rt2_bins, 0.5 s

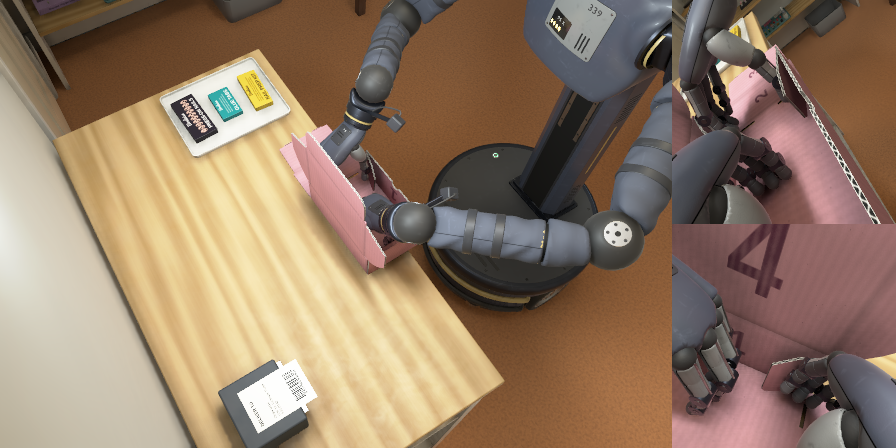R 578 -62 814, 0 29 -96, 100 0 0, 73, tips 16 3 124, 21 92 125, 4 92 125, -12 93 122, -28 94 108. L 575 52 797, 1 0 -100, -8 100 0, 50, tips 15 -15 124, 21 -80 125, 4 -79 125, -12 -80 121, -28 -82 109. Base. Camera 938 506 1891, -24 -41 -88, -85 52 -1

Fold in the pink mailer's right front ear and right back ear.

0 128 127 132 128 128 128 43 127 124 128 128 131 128 128 130 128 128 130 128 129 130 127 128 128 128 128 128 128 162 129 127 128 128 128 128 128 128 128 128 128 128 128 128 128 128 128 128
